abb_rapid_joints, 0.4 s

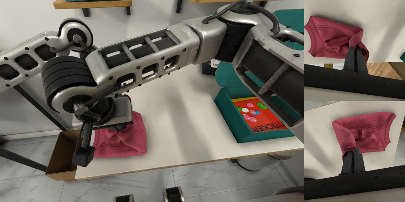R joints 92 -1 -93 111 -99 97 -68, 305 57 922, 22 -10 -97, 2 99 -10, 3. L joints 73 32 -70 103 -90 91 67, 406 56 922, -11 -27 -96, -1 -96 27, 4. Torso joints 377. Base. Head -8 50. Camera 116 -11 1246, 64 -9 -77, -14 -99 0
T_ROB_R: MoveAbsJ [91.8,-1.0,-92.6,110.8,-99.0,97.1,-68.3], vmax, fine, tool0;
T_ROB_R: g_MoveTo 2.9;
T_ROB_L: MoveAbsJ [72.5,31.9,-69.9,103.2,-90.4,91.2,67.4], vmax, fine, tool0;
T_ROB_L: g_MoveTo 3.6;
Set_torso [377.2];
Set_base [0.0,0.0,0.0];
Set_head [-8.0,50.1];

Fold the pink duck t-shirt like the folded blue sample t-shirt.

T_ROB_R: MoveAbsJ [89.0,-10.2,-96.7,100.2,-102.0,94.9,-69.1], vmax, fine, tool0;
T_ROB_R: g_MoveTo 0.8;
T_ROB_L: MoveAbsJ [66.6,40.9,-68.8,105.8,-90.9,86.1,59.5], vmax, fine, tool0;
T_ROB_L: g_MoveTo 0.5;
